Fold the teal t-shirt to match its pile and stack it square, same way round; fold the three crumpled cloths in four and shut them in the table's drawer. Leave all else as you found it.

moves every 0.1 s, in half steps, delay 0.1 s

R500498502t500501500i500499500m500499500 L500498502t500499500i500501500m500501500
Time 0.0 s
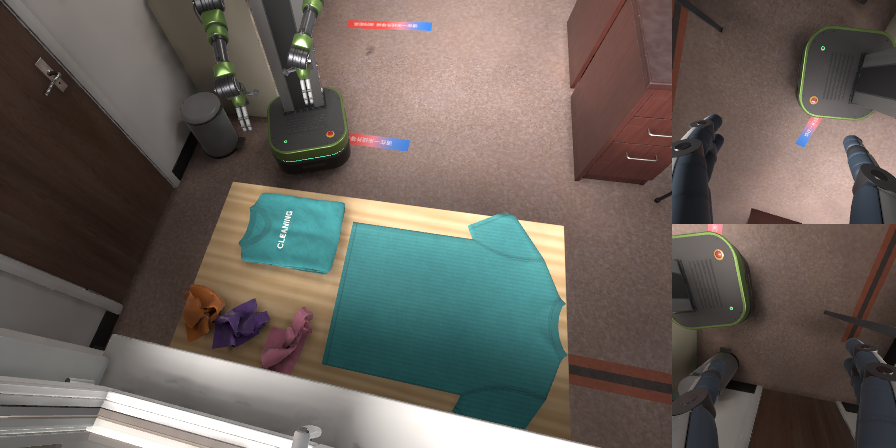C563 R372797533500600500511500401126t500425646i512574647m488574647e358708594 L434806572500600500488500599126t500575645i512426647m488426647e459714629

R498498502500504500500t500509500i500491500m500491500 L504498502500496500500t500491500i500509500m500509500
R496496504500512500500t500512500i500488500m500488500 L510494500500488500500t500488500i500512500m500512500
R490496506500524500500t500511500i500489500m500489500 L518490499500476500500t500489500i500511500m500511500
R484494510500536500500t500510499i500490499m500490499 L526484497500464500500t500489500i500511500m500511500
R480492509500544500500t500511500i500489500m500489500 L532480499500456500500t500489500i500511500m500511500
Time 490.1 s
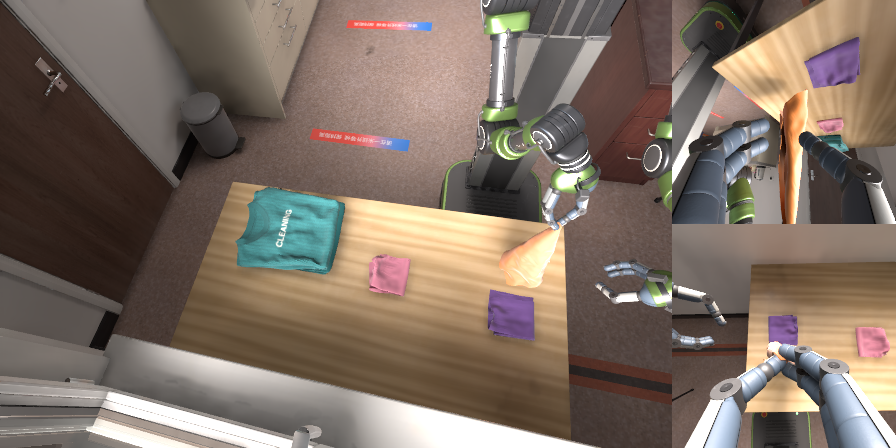C563 R607714352490588453401496515000t500494646i512503647m488504648e593733433 L642745326452574547430500428032t500525645i512476647m488476647e691721397

R499498502499506496500 L490508509
R499498502500510492500 L483514513500498500500
R499498502499514490500 L478520517
R499498502498516488500 L475524520502496499500
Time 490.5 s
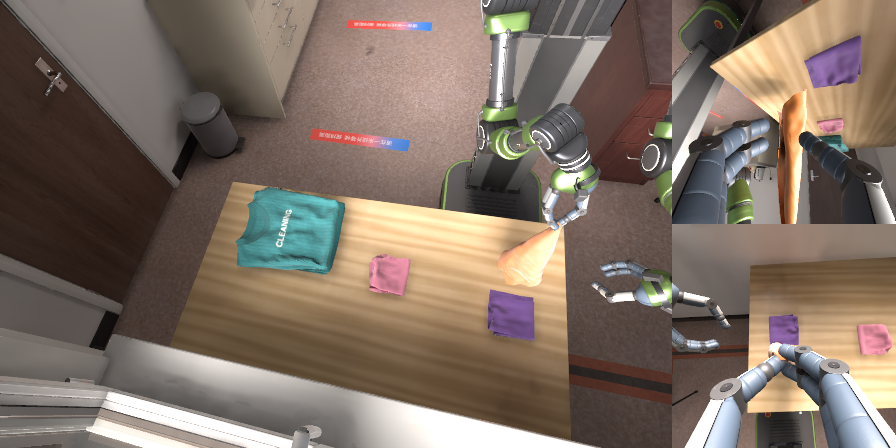C563 R607714352490588453402499519000t500494646i512503647m488504648e593733434 L641747327451574546431500428032t500525645i512476647m488476647e691722398

R499500504498516488500 L475524520
R499500504498516486500 L472524519501496502500
R499498502498516486500 L475524520
R499498502500518485500 L474524518501496502500
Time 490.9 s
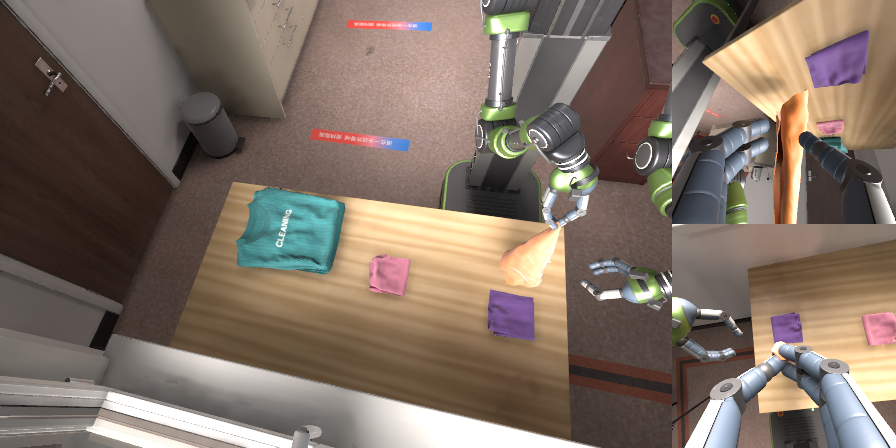C563 R607714352492588453404506528000t500494646i512503647m488504648e592734435 L636751330450574546432500427032t500525645i512476647m488476647e689725401

R499498502500518487500 L475524520
R499500502500516487500 L473524521502496501500
R499498502498516488500 L473524521
R499498502498516488500 L475524520501496502500
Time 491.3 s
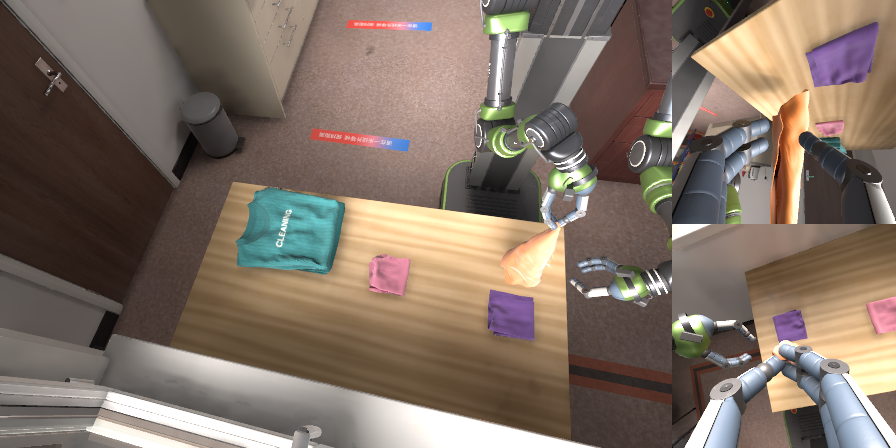C563 R607714352495589454408514537000t500494646i512503647m488503648e592735437 L632755333449573546433500425032t500525645i512476647m488476647e688727404

R499498502498516488500 L474524518
R499498502499514490500 L478520517
R499498502500512492500 L483516513500498500500
L490510509
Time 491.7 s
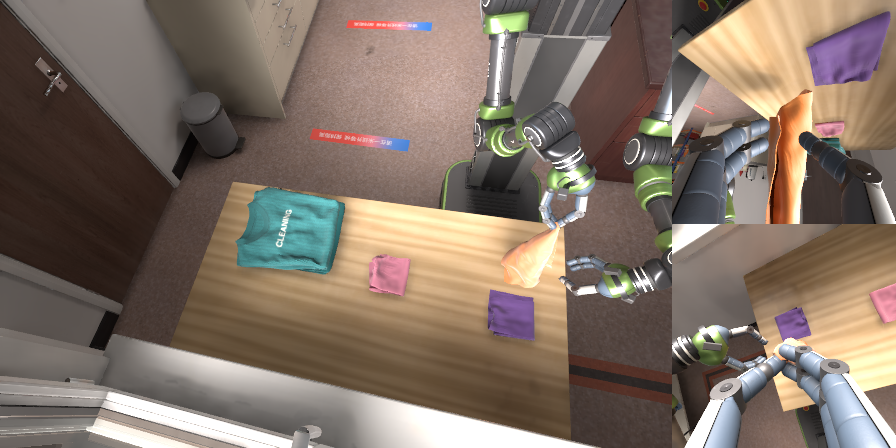C563 R606714352496589454413520545000t500494646i512503647m488503648e592736438 L628759335448572545434500424032t500525645i512476647m488476647e687730407

hold
hold
R501500502499500498500
hold
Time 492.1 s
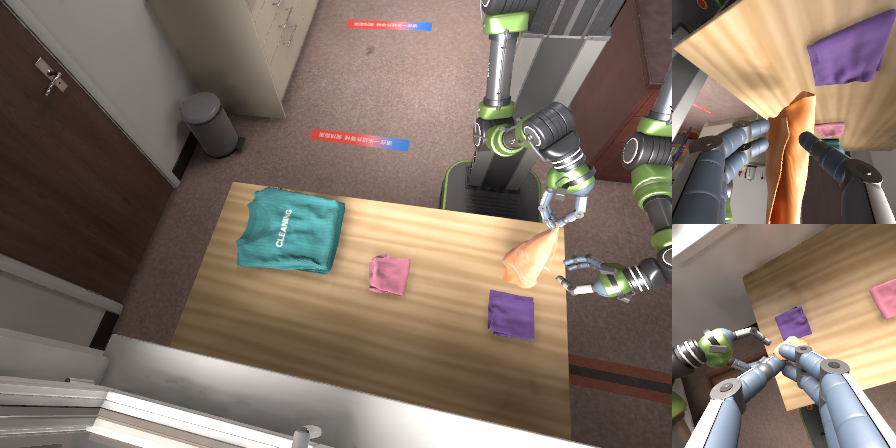C563 R606714352497589454414521547000t500494646i512503647m488503648e592736439 L627760336448572545435500424032t500525645i512476647m488476647e686730408

hold
hold
hold
R501498504
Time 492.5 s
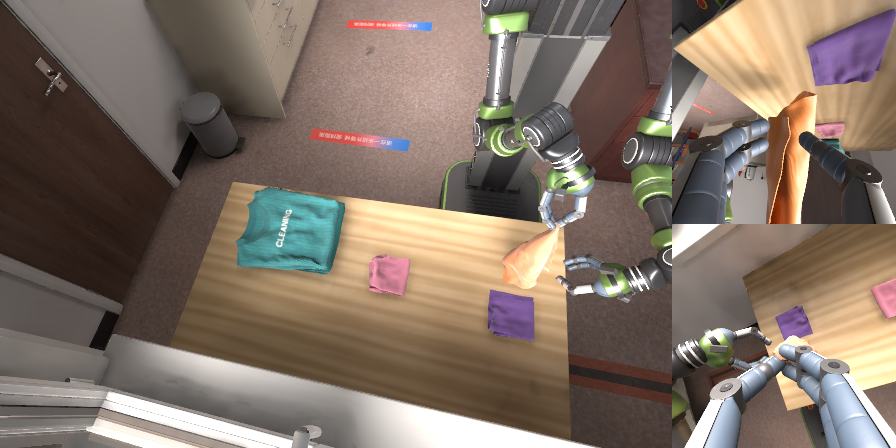C563 R606714352497589454414522547000t500494646i512503647m488503648e591736439 L627760336448572545435500424032t500525645i512476647m488476647e686730408

L499500502
L495502506
L490506509500502500500
L487510512
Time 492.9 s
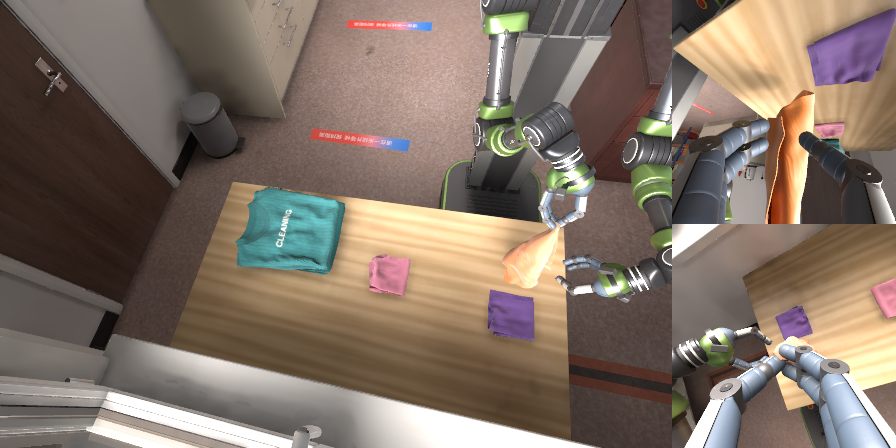C563 R607714352497589454414522547000t500494646i512503647m488503648e592736439 L627760336448572545435500424032t500525645i512476647m488476647e686730408

L483514513501504502500
L479516515501504502500
L479516515
L480516516500502500500
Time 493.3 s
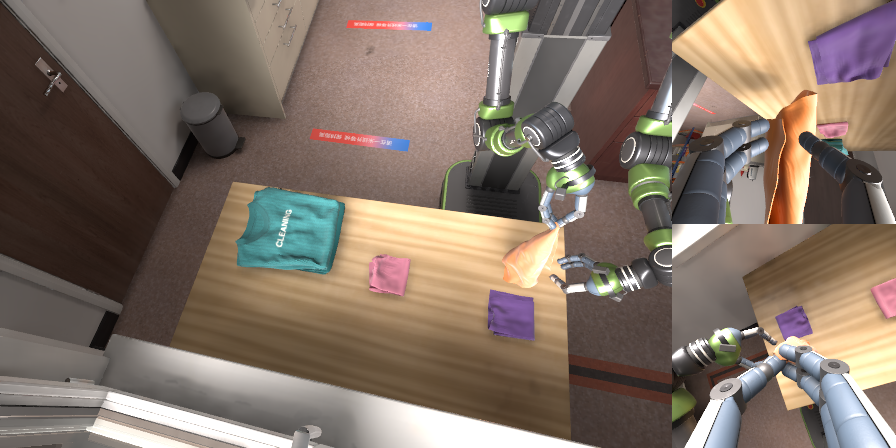C563 R607714352497589454414522547000t500494646i512503647m488503648e592736439 L624763338448572546433500425032t500525645i512476647m488476647e685731409

L480516518500502500500
L480516518
L482514518
L486510515
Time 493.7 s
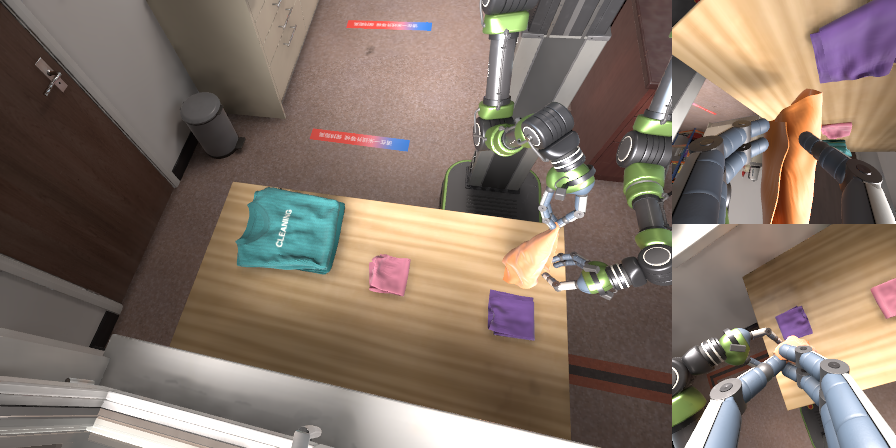C563 R607714352497589454414522547000t500494646i512503647m488503648e592736439 L621766340449572547433500426032t500525645i512476647m488476647e684731411

L491506511
L494502508
hold
hold
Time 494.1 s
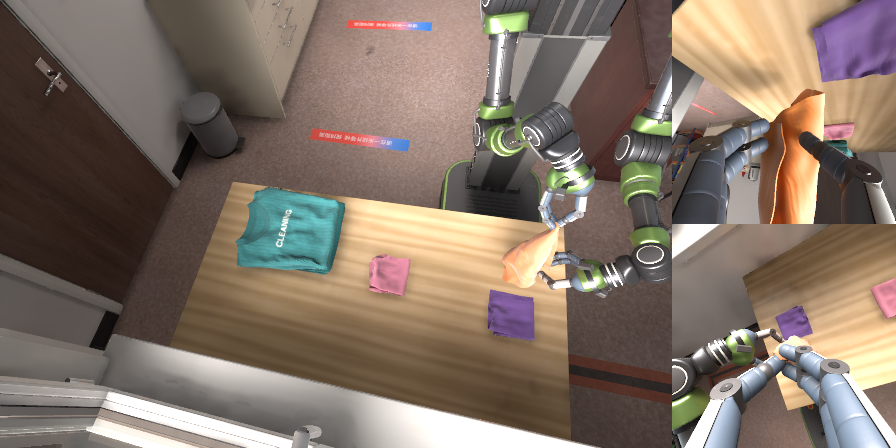C563 R607714352497589454414522547000t500494646i512503647m488503648e592736439 L619767342449572547433500426032t500525645i512476647m488476647e684732412

L501498502
hold
hold
hold
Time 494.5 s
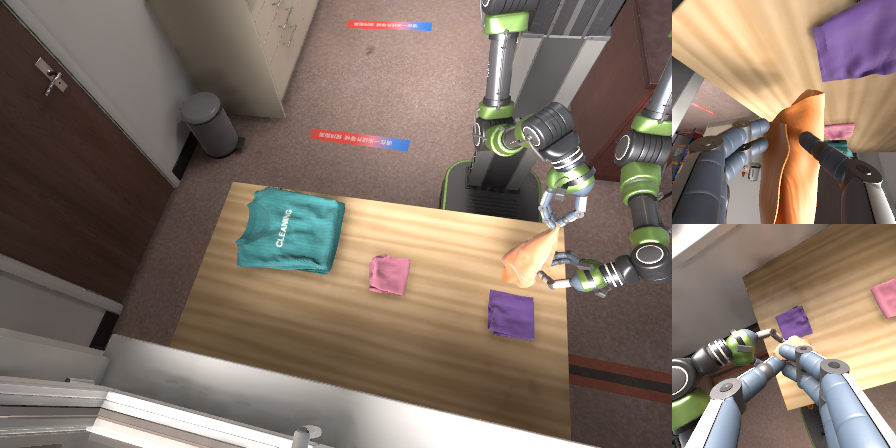C563 R607714352497589454414522547000t500494646i512503647m488503648e592736439 L619767342449572547433500426032t500525645i512476647m488476647e684732412

Lt500495500i500505500m500506500
hold
Lt500495500i500505500
Lt500495500i500505500m500506500
Lt500495500i500505500m500506500
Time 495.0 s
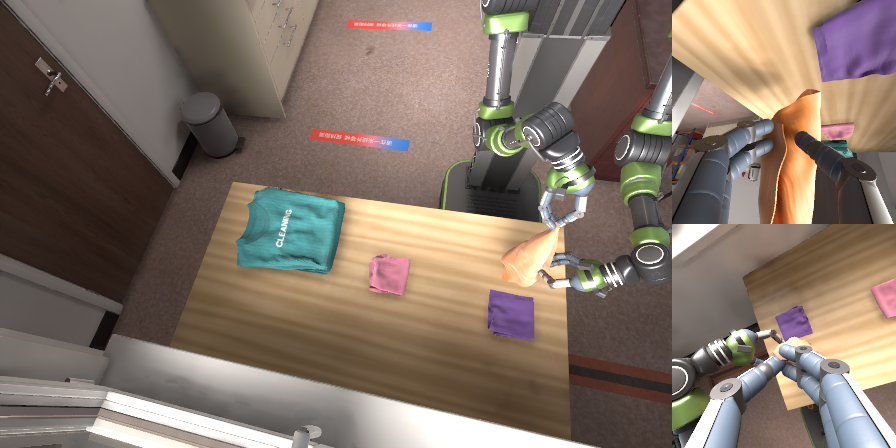C563 R607714352497589454414522547000t500494646i512503647m488503648e592736439 L619767342449572547433500426022t500520645i512481647m488481647e684732412

Lt500495500i500505500m500506500
Lt500495500i500506500m500506500
Lt500495500i500506500m500506500
Lt500495500i500506500m500506500
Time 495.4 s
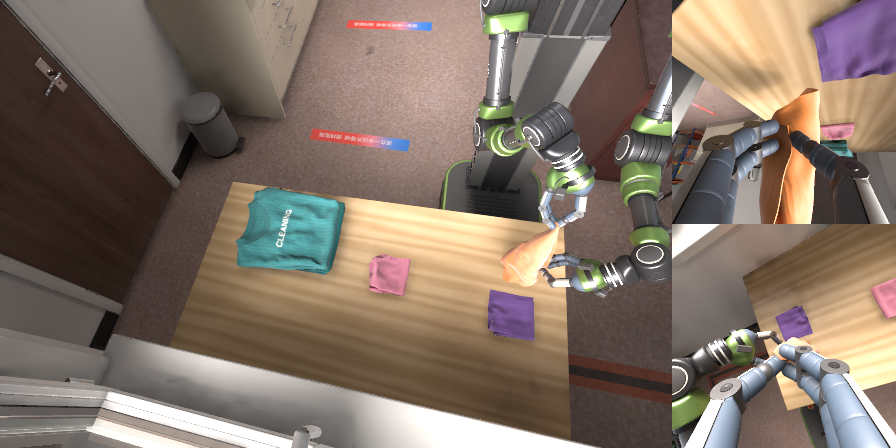C563 R607714352497589454414522547000t500494646i512503647m488503648e592736439 L619767342449572547433500426009t500514645i512487647m488488647e684732412

Lt500495500i500506500m500506500
Lt500495500i500506500m500506500
Lt500495500i500506500m500506500
Lt500495500i500506499m500506499
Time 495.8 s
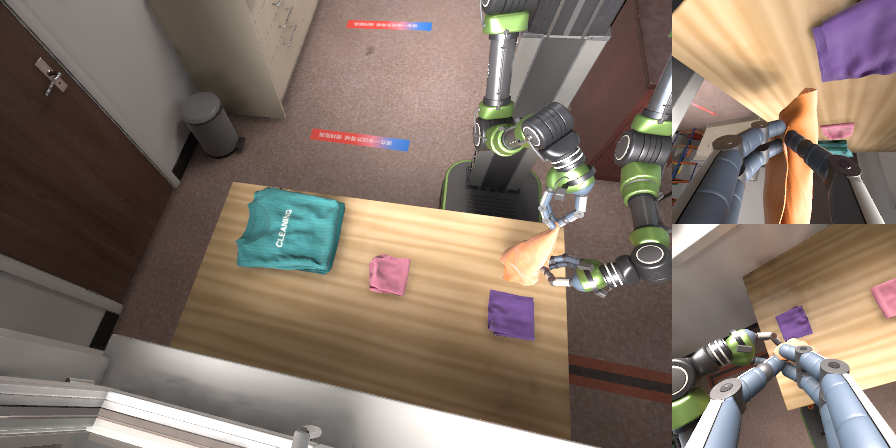C563 R607714352497589454414522547000t500494646i512503647m488503648e592736439 L619767342449572547433500426000t500508646i512494647m488494648e684732412

Lt500494500i500506500
Lt500496498i500503499
Lt500490496i500508497m500510496
Lt500485492i500512494m500514494
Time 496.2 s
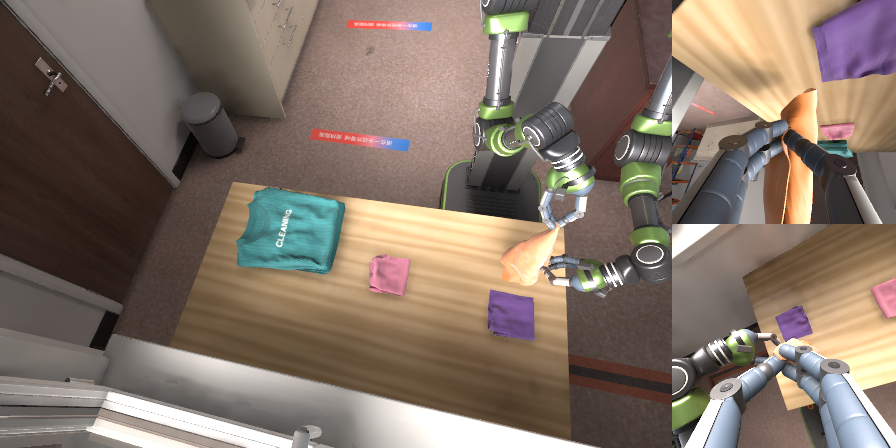C563 R607714352497589454414522547000t500494646i512503647m488503648e592736439 L619767342449572547433500426000t500508647i512496648m488495648e684732412

Lt500483492i500513494m500515493
hold
hold
hold
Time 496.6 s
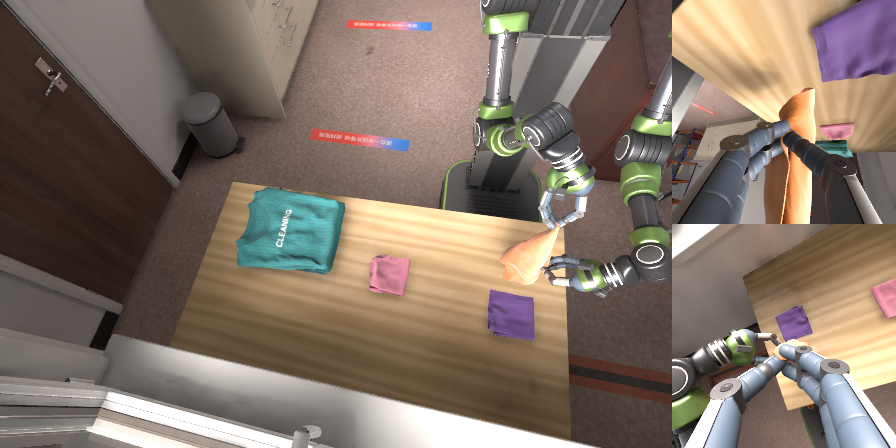C563 R607714352497589454414522547000t500494646i512503647m488503648e592736439 L619767342449572547433500426000t500506646i512498647m488496648e684732412

hold
hold
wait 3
R500500506500502500500 L508490506497500497500
R499502511502502499500 L518482511492502494500
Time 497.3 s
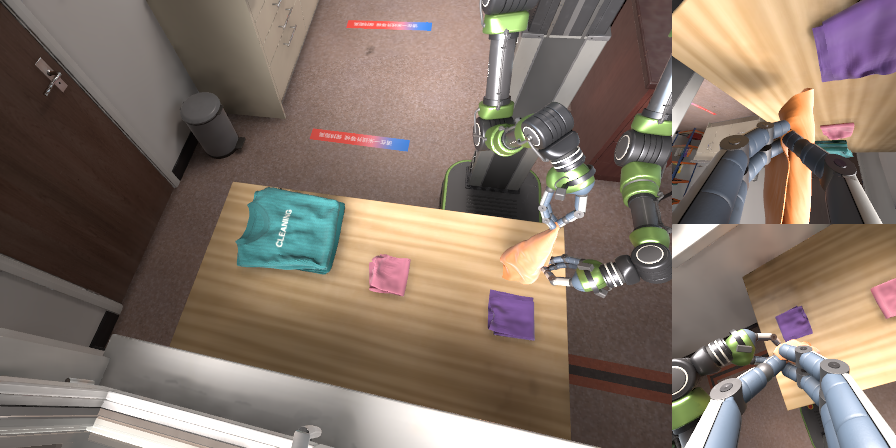C563 R607714352497589454414522547000t500494646i512503647m488503648e592736439 L619767342449572547433500426000t500506646i512498647m488496648e684732412

R499504519504504499500 L532468517485502492500
R499504525504506499500 L545460524480504489500
R498504530505508496500 L552454526477504486500
R499506532505508496500 L554452528476504484500
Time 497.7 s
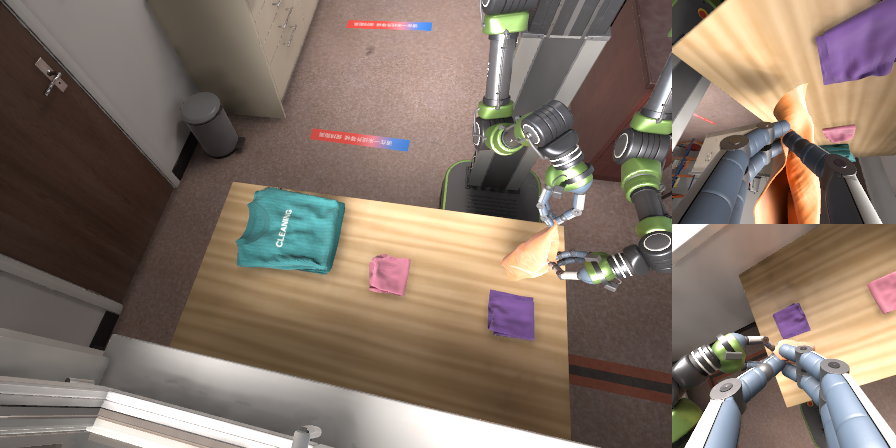C563 R606715355497590456416521549000t500494646i512503647m488503648e592737440 L624762344453578541432497427000t500506646i512498647m488496648e685735416

R497506530505506496500 L552450526476504484500
R497508530506506498500 L552452526477504486500
R497508530506506498500 L552452528477504486500
R499510532505508496500 L551454531477504486500
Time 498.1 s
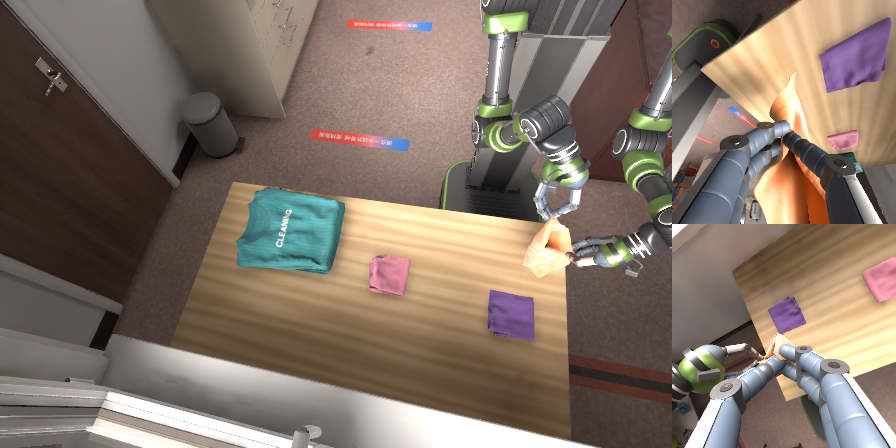C563 R606716360497591459418521553000t500494646i512503647m488503648e592738443 L633755348460587530430493429000t500506646i512498647m488496648e688738421

R501514537505508496500 L552456534475506485500
R500520542507508496500 L549458539475506485500
R500526548509510495500 L548464548475506485500
R501532552509512495500 L545468553475504485500
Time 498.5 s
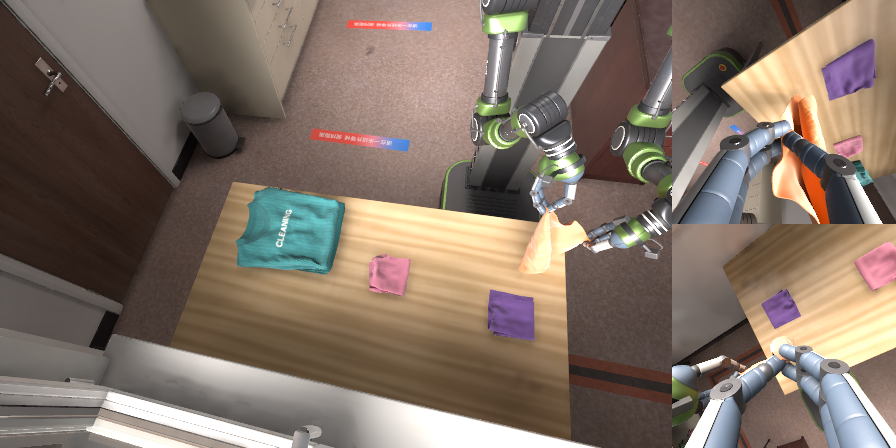C563 R606719366497592462421521558000t500494646i512503647m488503648e592740447 L642748353469593518427489432000t500506646i512498647m488496648e690741427

R502538556511512495500 L543476558476504484500
R505542557511512497500 L539480561476504484500
R503544558511512497500 L535484562476504484500
R503544558511512495500 L534484563477504486500
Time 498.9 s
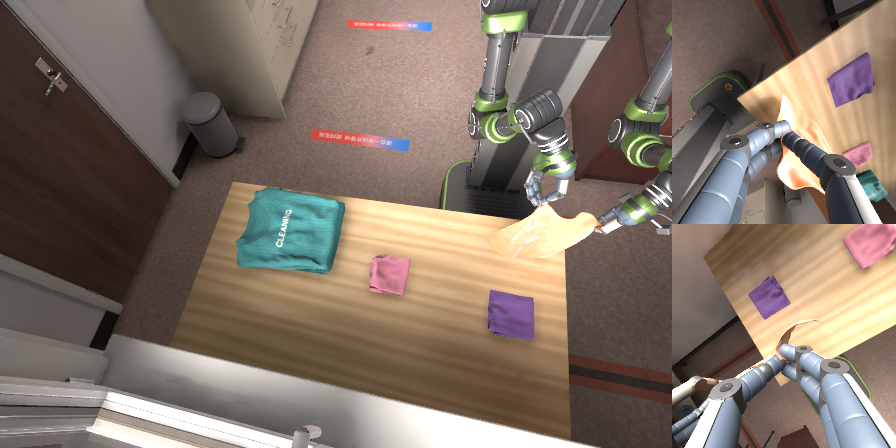C563 R606725374497595468426519564000t500494646i512503647m488503648e592743455 L649744362477597505425486436000t500506646i512498647m488496648e692744436

R503546558509512495500 L534484563477504486500
R503546560511512495500 L535484562479504485500
R503546560511512495500 L535486562479504485500
R503544558511512495500 L533486561479504485500
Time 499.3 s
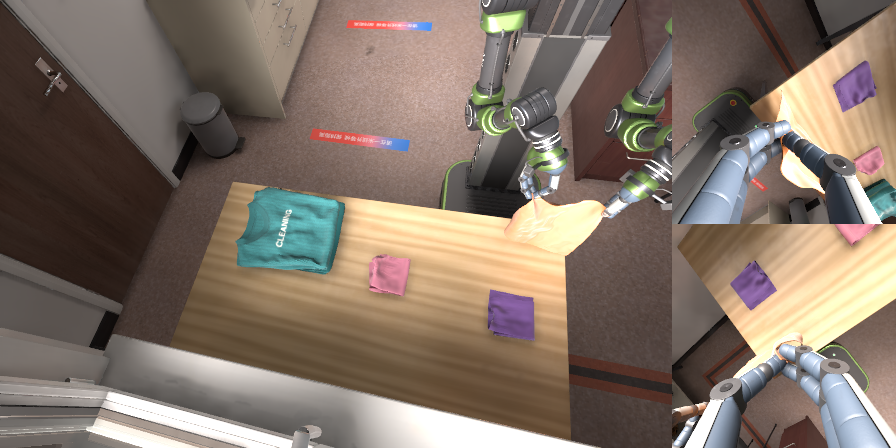C563 R607733384498596474431517570000t500494646i512503647m488503648e592746467 L655741372485599492422484440000t500505646i512498647m488496648e694747448

R502538549507510496500 L529488554479504487500
R503530539506508498500 L523490543484502490500
R501516525504506499500 L514494527
hold
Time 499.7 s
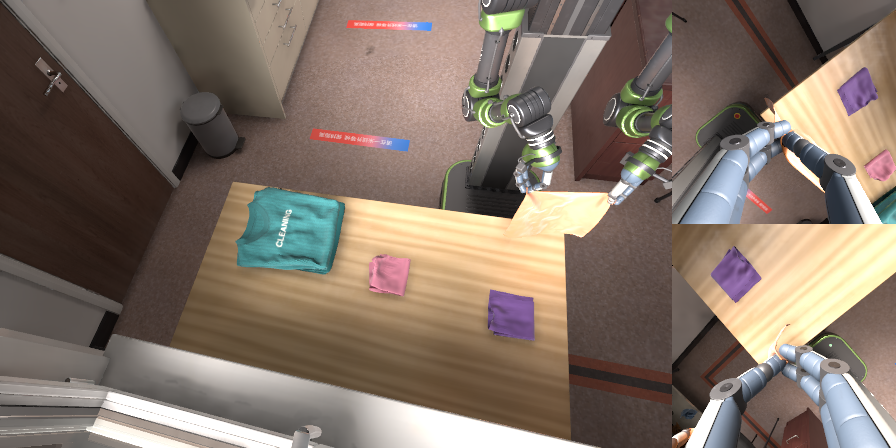C563 R607739392499598478435516575000t500494646i512503647m488503648e591748478 L660740380492598481420482443000t500505646i512498647m488496648e697748459

R501502504
hold
hold
hold
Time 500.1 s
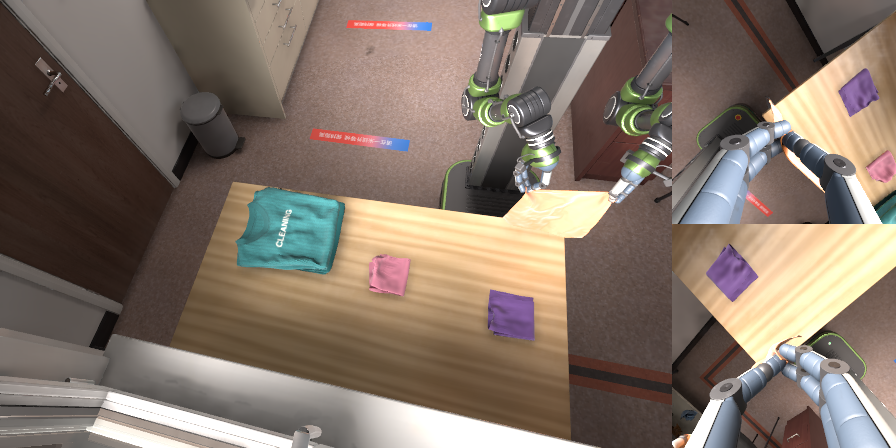C563 R607740392499598479436515576000t500494646i512503647m488503648e591748479 L661740381492598481420483443000t500505646i512498647m488496648e698748461

hold
hold
hold
hold
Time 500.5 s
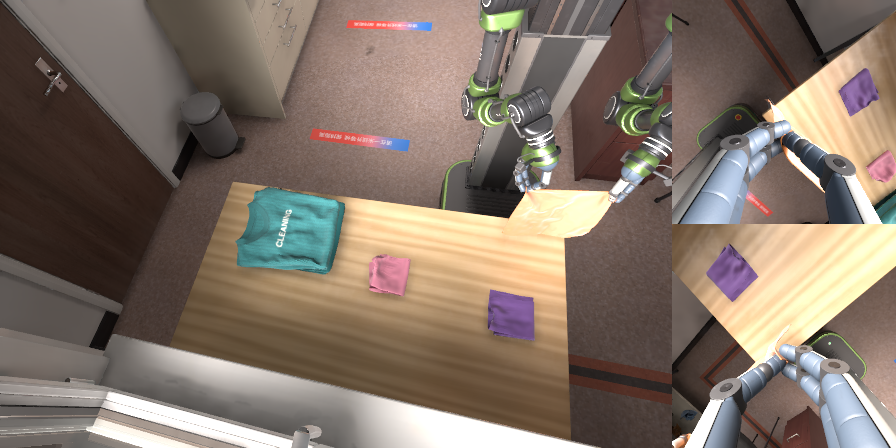C563 R607740393499598479436515576000t500494646i512503647m488503648e591748479 L661740381492598481420483443000t500505646i512498647m488496648e698748461

hold
hold
hold
hold
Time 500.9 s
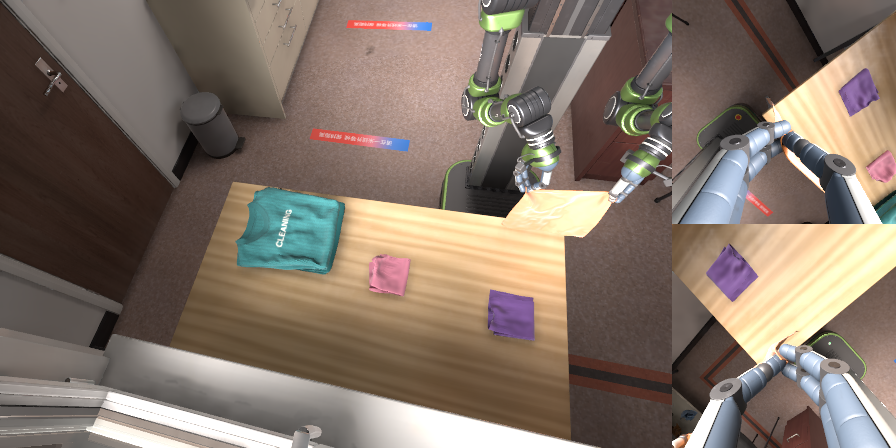C563 R607740393499598479436515576000t500494646i512503647m488503648e591748479 L661740381492598481420483443000t500505646i512498647m488496648e698748461

hold
hold
hold
hold
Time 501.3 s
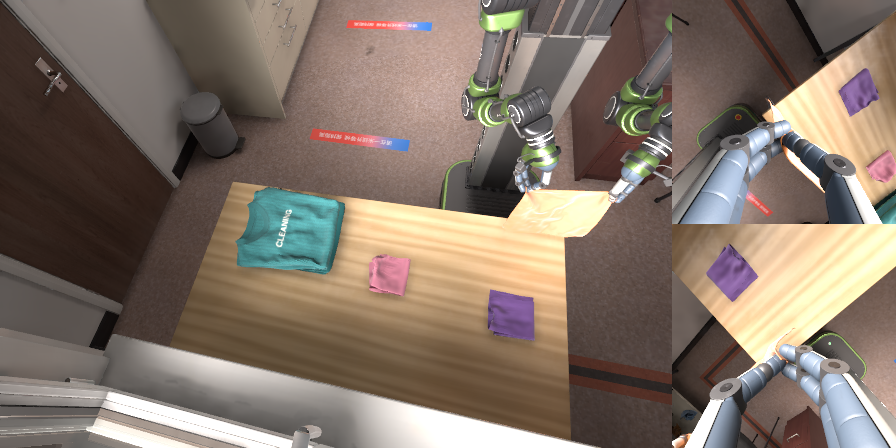C563 R607740393499598479436515576000t500494646i512503647m488503648e591748479 L661740381492598481420483443000t500505646i512498647m488496648e698748461

hold
hold
hold
hold
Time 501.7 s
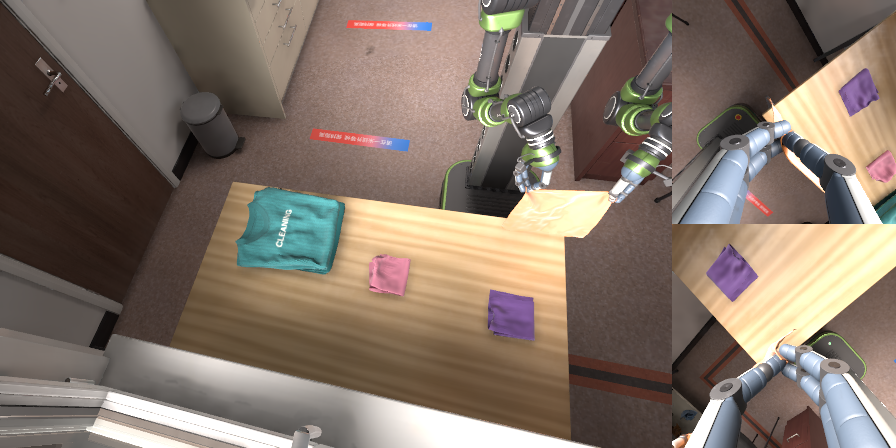C563 R607740393499598479436515576000t500494646i512503647m488503648e591748479 L661740381492598481420483443000t500505646i512498647m488496648e698748461

hold
hold
hold
hold
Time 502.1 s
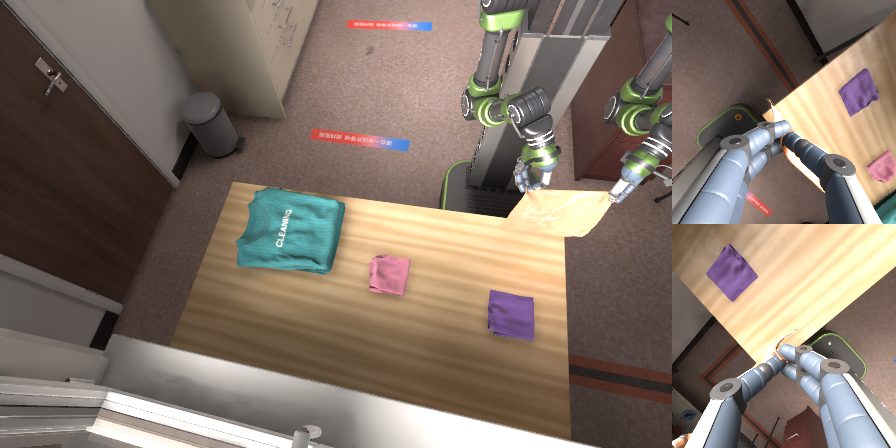C563 R607740393499598479436515576000t500494646i512503647m488503648e591748479 L661740381492598481420483443000t500505646i512498647m488496648e698748461

hold
hold
hold
R500502508502500499500 L502502508502502499500
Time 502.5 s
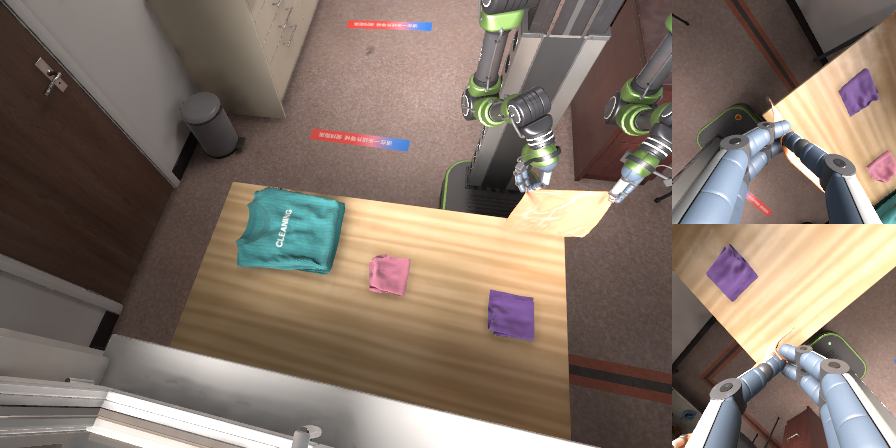C563 R607740393499598479436515576000t500494646i512503647m488503648e591748479 L661740381492598481420483443000t500505646i512498647m488496648e698748461

R502504514506500498500 L505504515504502499500
R506506525510498497500 L506508525510502497500
R505508532513498496500 L508510533513500496500
R507510538515498495500 L509512537516500497500
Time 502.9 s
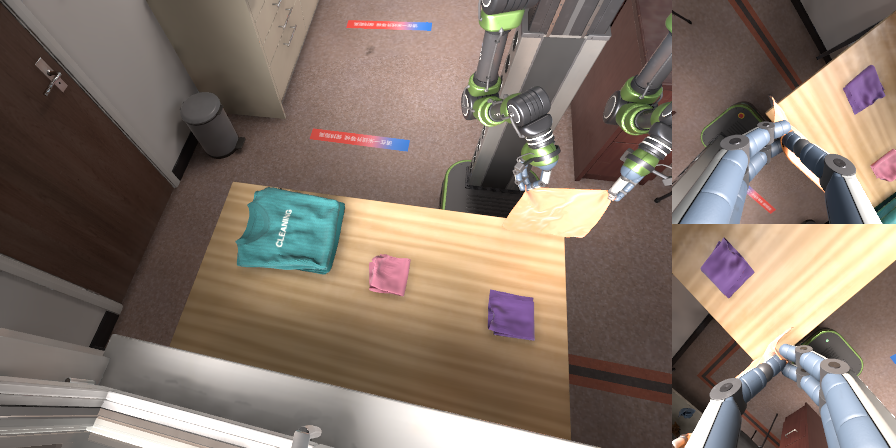C563 R608741395500598482436513576000t500494646i512503647m488503648e591748480 L661741383493598484419485443000t500505646i512498647m488496648e698748461

R507514536518500497500 L508514535516500497500
R506518527516500497500 L506520525516500497500
R504524513514500498500 L504526513513502496500
R499528496510500497500 L499530498510502497500
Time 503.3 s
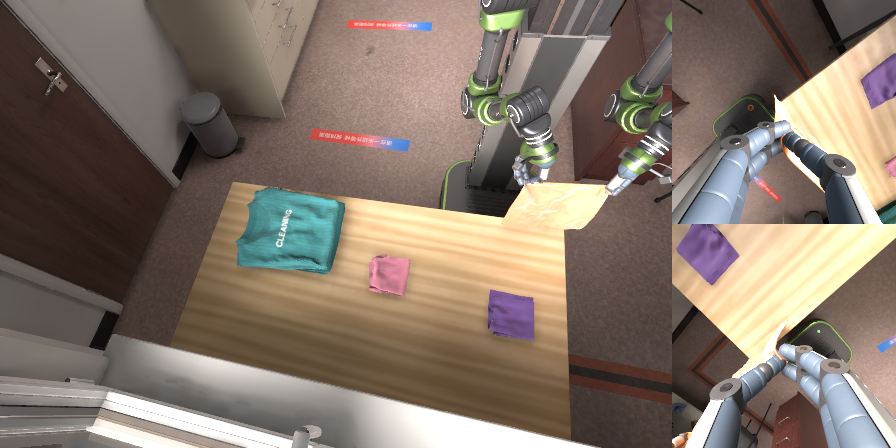C563 R609743400502600492436508576000t500494646i512503647m488503648e591748481 L663743389495600493419492442000t500505646i512498647m488496648e698748463

R495530483 L497530484506500498500
R492526473 L494524473
R493520469 L492518467
R493512464498500501500 L492512465498500501500
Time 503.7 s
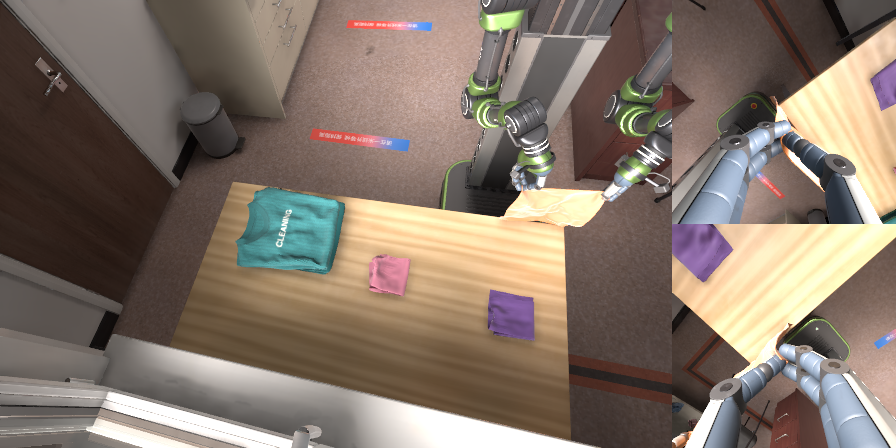C563 R608748397503600495436506577000t500494646i512503647m488503648e591748480 L662748386496600497419495442000t500505646i512498647m488496648e698748462

R493508462496500501500 L491508463
R493506462496500501500 L493506462496500501500
R491506463496500501500 L492504461494500502500
R490504461496500501500 L491504463
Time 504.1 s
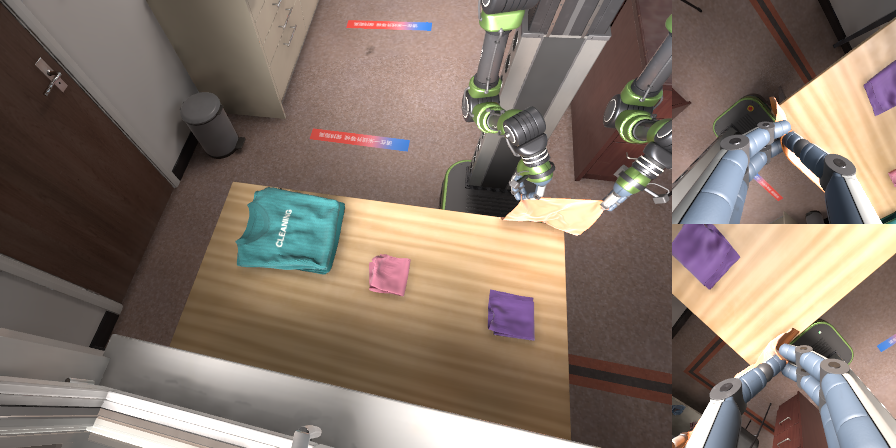C563 R607750391502600494436506577000t500494646i512503647m488503648e591748477 L661750379496600496419494442000t500505646i512498647m488496648e697748458

R490504461496500501500 L491504463496500501500
R493502462496500501500 L491504463496500501500
R493504462496500501500 L492504461496500501500
R491504463496500501500 L492504461496500501500
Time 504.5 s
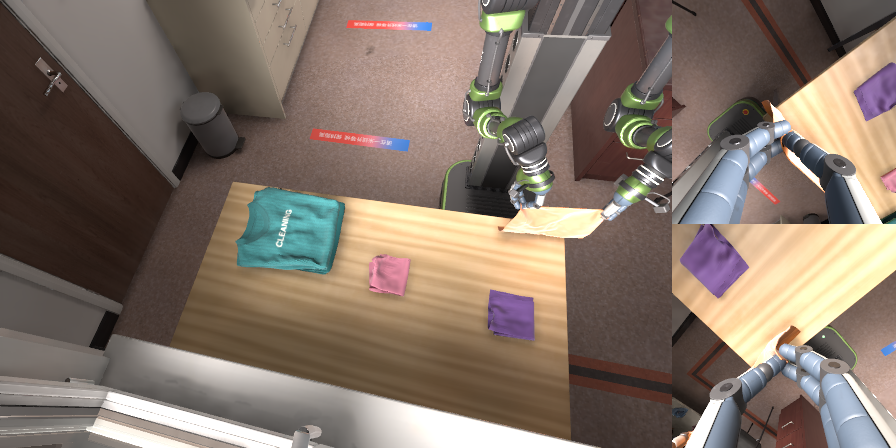C563 R605751384502600492436507576000t500494646i512503647m488503648e591747472 L659751373495600494419492442000t500505646i512498647m488496648e696748454

R490504461494500502500 L491504463496500501500
R490502461 L491504463496500501500
R491502463496500499500 L491504463496500501500
R493502469496500499500 L493502469496500501500
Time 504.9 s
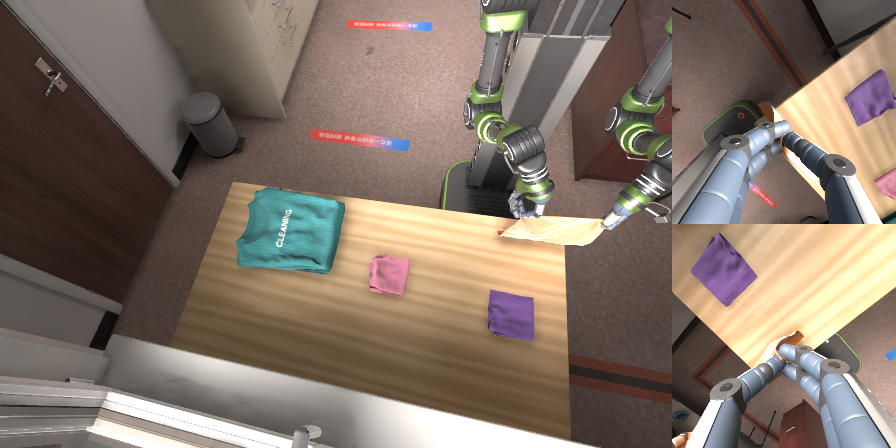C563 R604752377501599490436508576000t500494646i512503647m488503648e591747468 L658752366494600492419491442000t500505646i512498647m488496648e695747449

R495502476 L494500475
hold
hold
R500498500 L500498500
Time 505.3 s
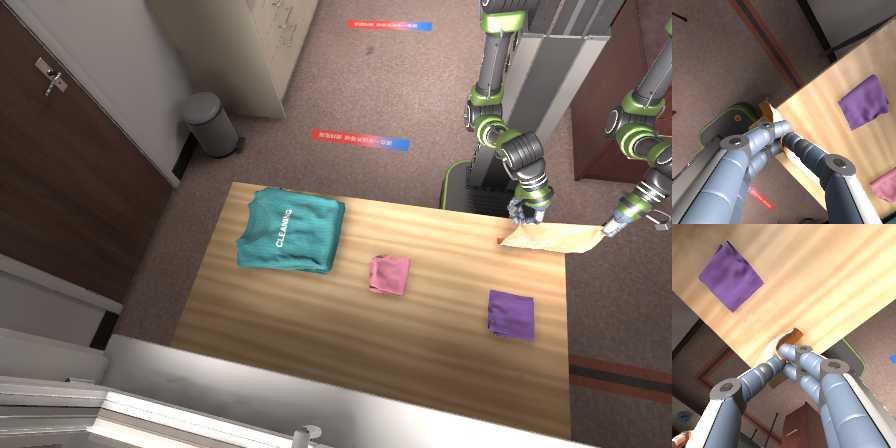C563 R603752373502599489436510576000t500494646i512503647m488503648e590746465 L657752362494599491419490442000t500505646i512498647m488496648e694747446

hold
hold
hold
hold
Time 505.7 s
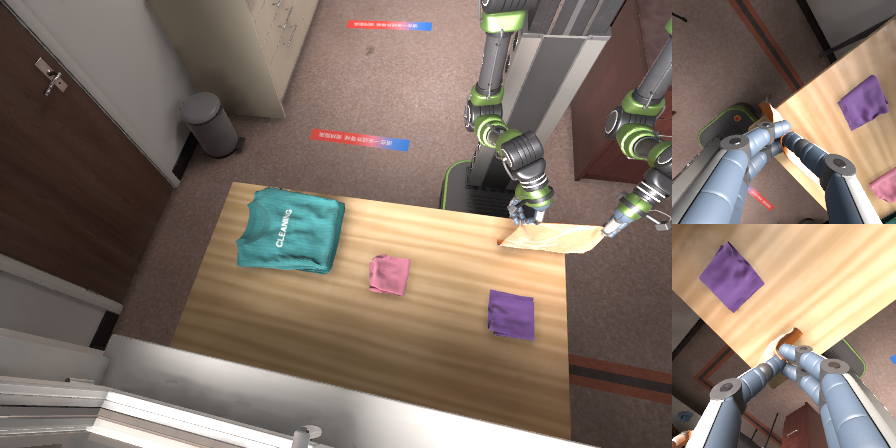C563 R603752373502599488436510576000t500494646i512503647m488503648e590746465 L657752361494599491419490442000t500505646i512498647m488496648e694747446

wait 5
R498500499500502500500 L497496497498500499500
R494500493498504501500 L493494492
R488504487496506501500 L488490483494500500500
R484506480494506502500 L485490477
R484512475494506502500 L486498473492500502500
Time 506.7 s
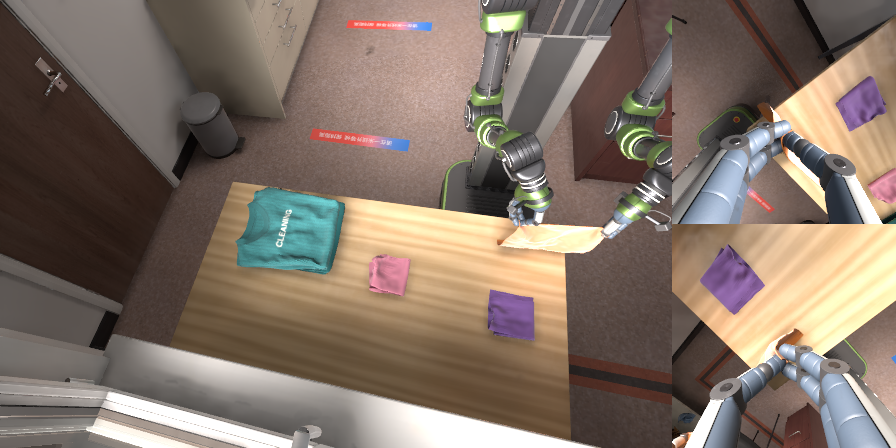C563 R602752372501599488437510577000t500494646i512503647m488503648e590746465 L656751360494599489419489443000t500505646i512498647m488496648e693746445

R487516471492504502500 L487508471492500502500
R491522469492502502500 L491516471490500503500
R493524471492500502500 L493520471
R493524471492500502500 L494522473492500500500
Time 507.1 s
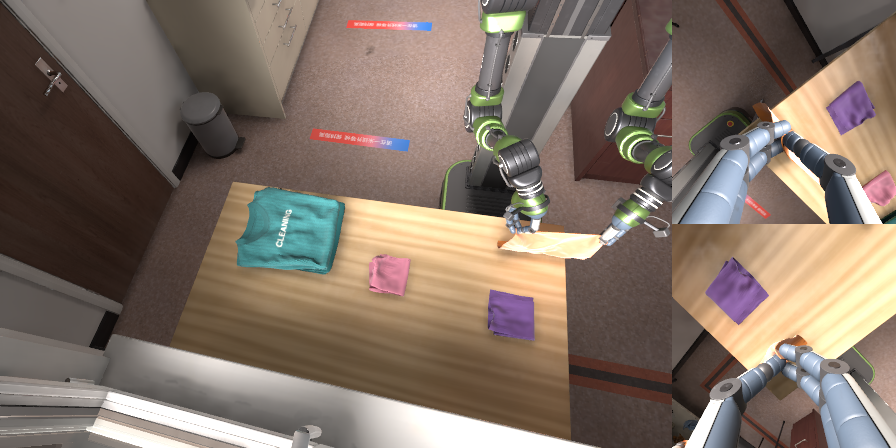C563 R600755367500599484439513578000t500494646i512503647m488503648e590746464 L653752355493599485419486443000t500505646i512498647m488496648e692746443

R493522471492500502500 L493524471492500500500
R493522469492500502500 L493524471492498500500
R493522471492500500500 L493524471492500502500
R493524471492500500500 L494524473492500502500
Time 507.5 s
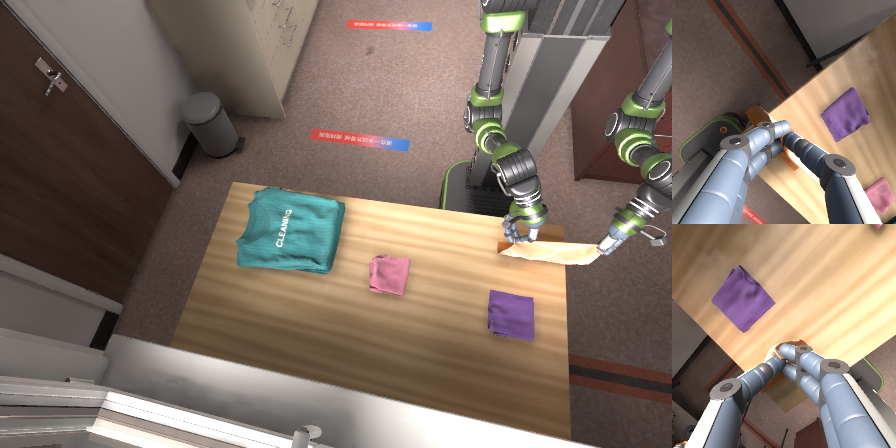C563 R599759362499598480439515578000t500494646i512503647m488503648e590746464 L652756350493598481419483444000t500505646i512498647m488496648e692746443

R494526473 L494524475492500502500
R494528473494500502500 L496526474
R494528473494500502500 L496528474494500502500
R494528475494500502500 L496530474494500502500
